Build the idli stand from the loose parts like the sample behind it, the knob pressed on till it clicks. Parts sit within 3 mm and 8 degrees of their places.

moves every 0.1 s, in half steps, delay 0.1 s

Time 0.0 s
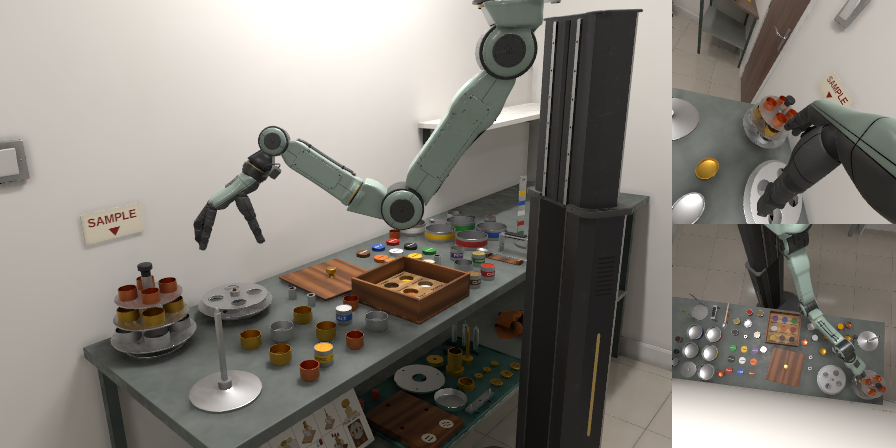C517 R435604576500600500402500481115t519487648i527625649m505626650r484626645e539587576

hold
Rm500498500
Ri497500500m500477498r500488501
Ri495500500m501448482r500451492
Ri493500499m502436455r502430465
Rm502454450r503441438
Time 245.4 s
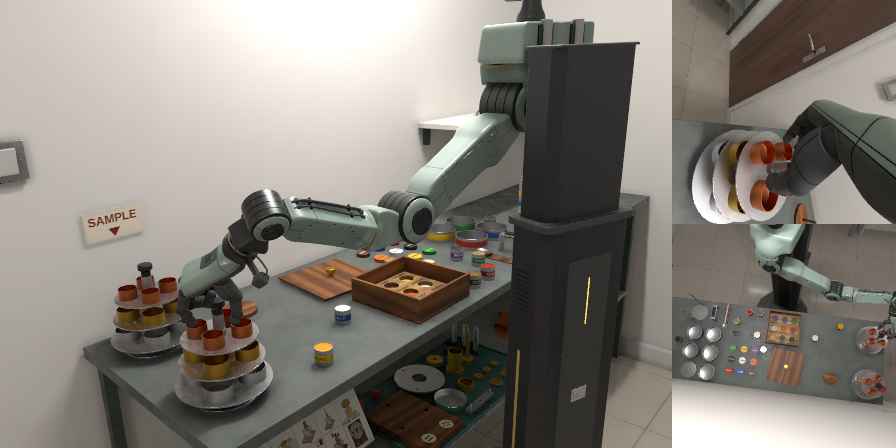C517 R439619497498591541400500494039t520516649i519596650m508552589r487549580e536581533

hold
hold
hold
R501514494t500503500i500497500
R501526489t500505500i500495500
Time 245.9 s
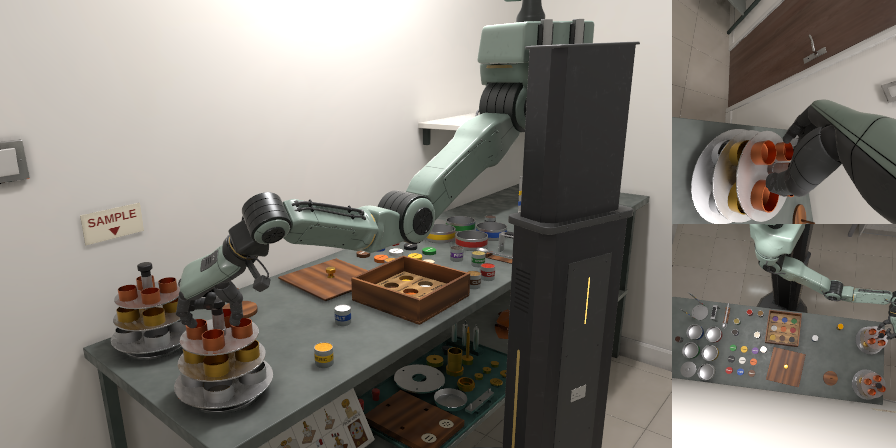C517 R439619497497591541400500493039t520516649i519596650m508552590r487549580e536581533

R501526489
R501520489t500504500i500494500
R502516493t500504500i500494500
R500512497t500504500i500494500
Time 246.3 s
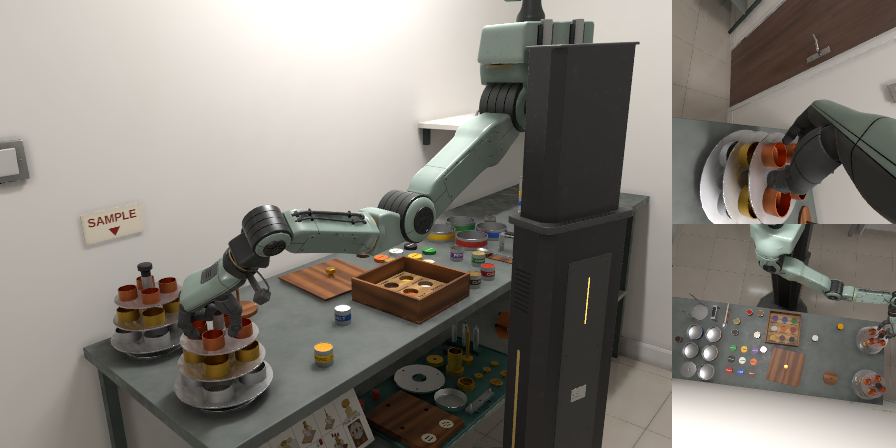C517 R439624494497591541400500493032t520521649i520591650m508552589r487549580e536581532

R500506500t500504500i500494500
R500502500t500505500i500494500
R500502500t500505500i501494500
Rt500501500i500498500
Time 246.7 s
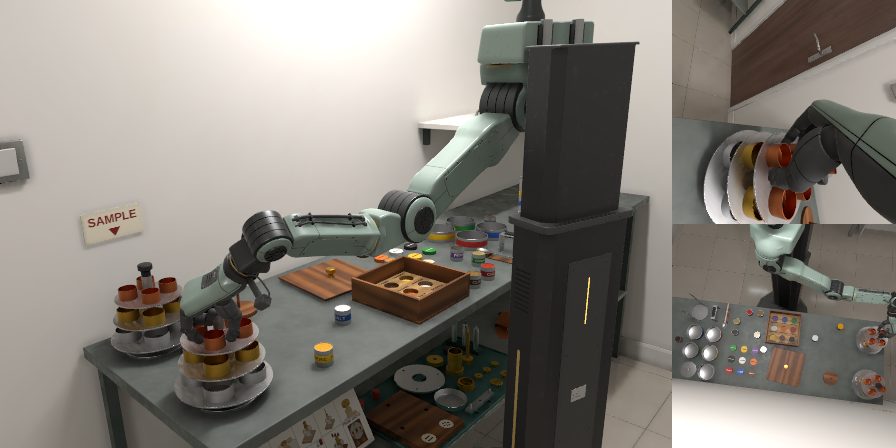C517 R439626494497591541400500493024t520525649i520584650m508552589r487549580e536581532

Rt500503499i500495499m500500499r500500499
Rt501508498i501491498m500500497r500500497
Rt501511498i502489497m500500496r500500496
Rt501508498i501492498m500500498r500500498
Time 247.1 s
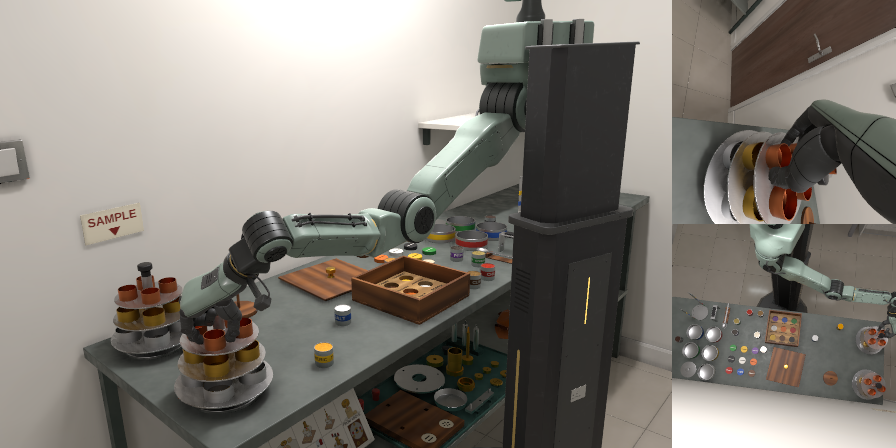C517 R439626494497591541400500493022t519526649i520583650m508552588r487549579e536581532

R501500502497500500500t500502500i500498500m500500501r500500501
Rt500499500i499501500m500500502r500500503
Rt500499500i500502500m500500502
R500498500t500499500
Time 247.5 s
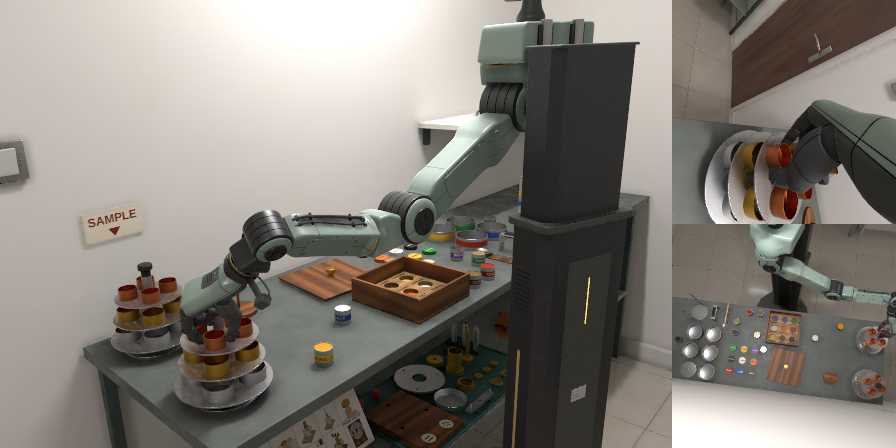C517 R439626494497592540400500493023t519525649i520583650m508552587r487549578e536581533

R500496500t500499500i500501500m500500501
R500492500t500497500i499503500
R500476500t500494500i499508500
R501456502t500491500i499510500m500500501
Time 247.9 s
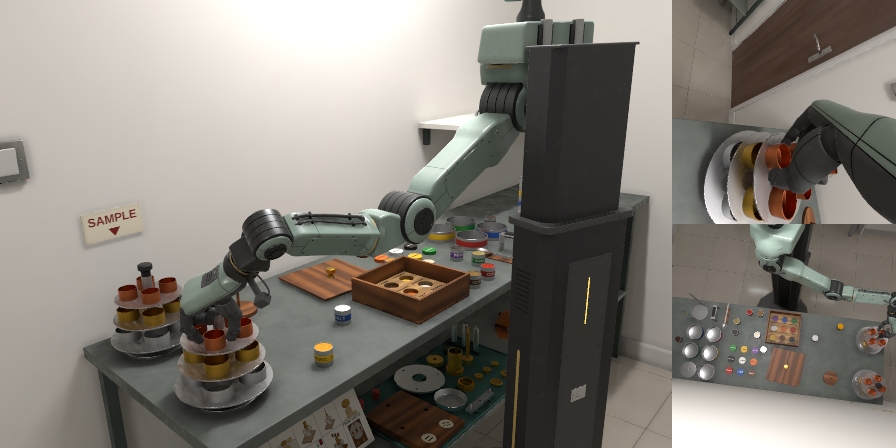C517 R439625494497592540400500493026t519524649i520585650m508552589r487549579e536581532

R509434508i500508500
R518418517t500497500
R530422530
R539432541
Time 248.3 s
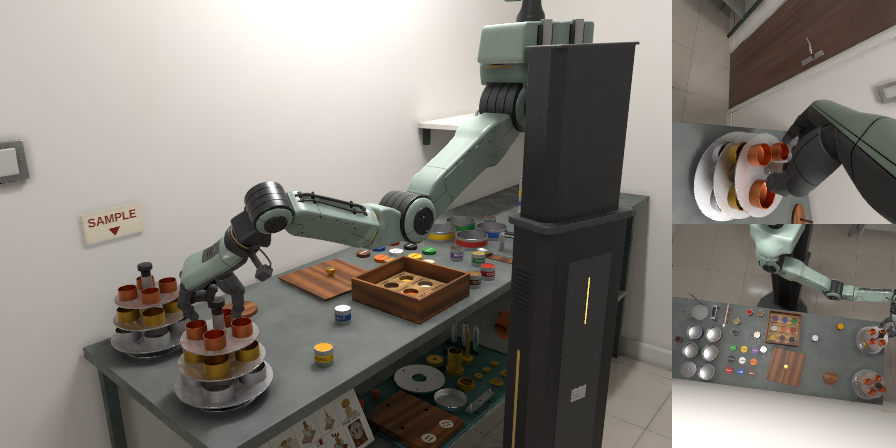C517 R441612496497592540400500493039t519516649i519595650m508552589r487549579e536581533

R548442549
R554446557
R558454559503502498500
R559460561
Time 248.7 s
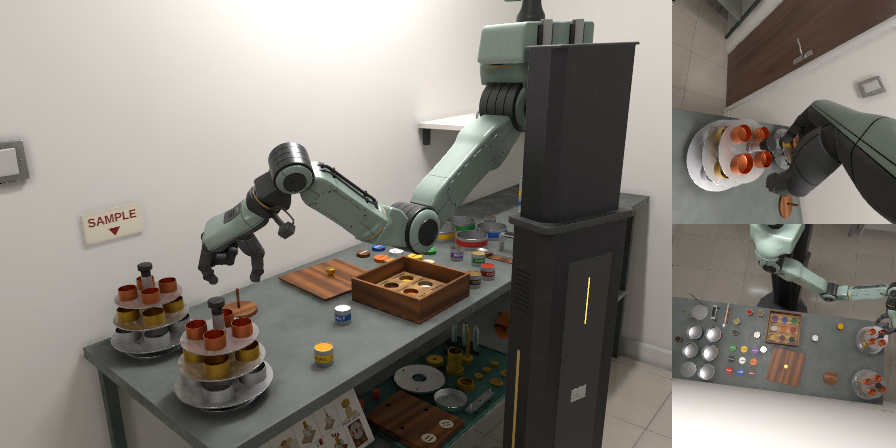C517 R451598506496592539400499493039t519516649i520595650m508552589r487549579e540589536

R549478551
R533500533
R516510518
hold
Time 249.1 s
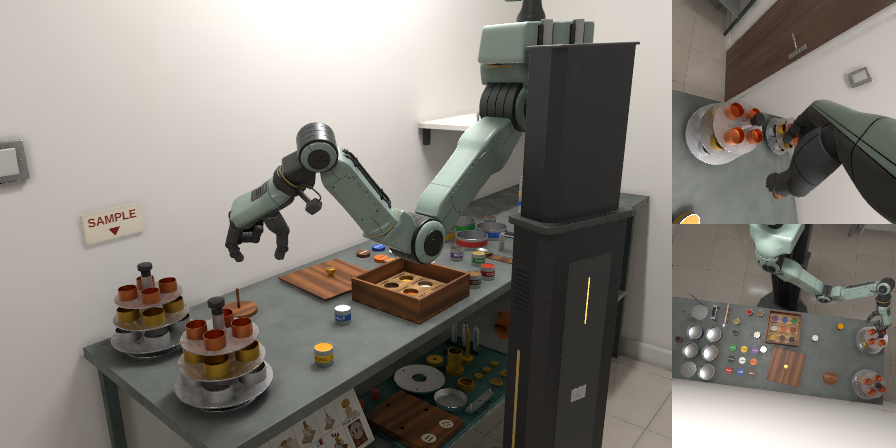C517 R461593517497592540400499493039t519516649i520595650m508552589r487549579e543596540

hold
hold
hold
hold
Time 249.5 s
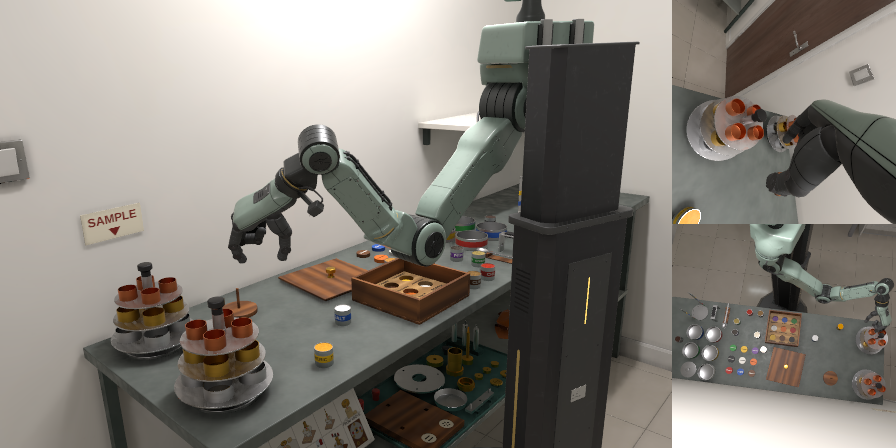C517 R462594518498591540400500494039t519516649i520595650m508552589r487549579e543597541

hold
hold
hold
hold
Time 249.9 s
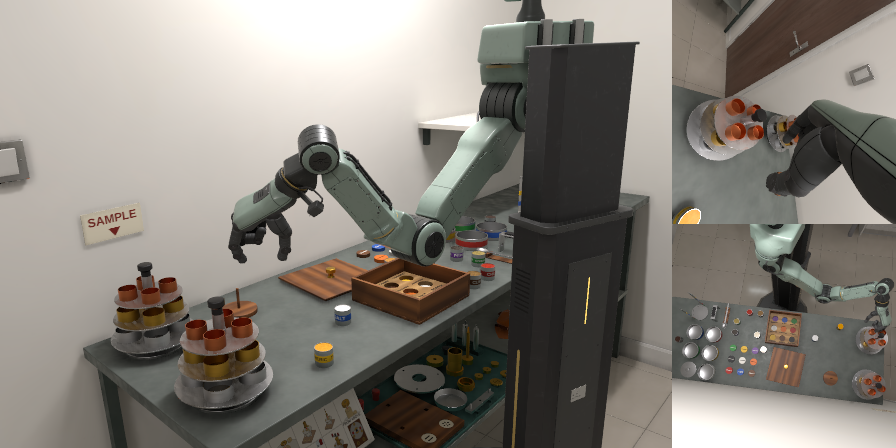C517 R462594518498591540400500494039t519516649i520595650m508552589r487549579e543597541

hold
hold
hold
hold
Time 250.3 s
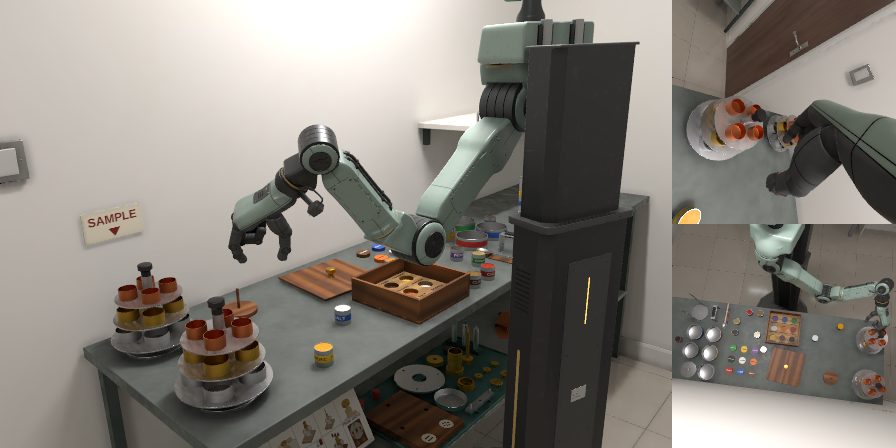C517 R462594518498591540400500494039t519516649i520595650m508552589r487549579e543597541

done
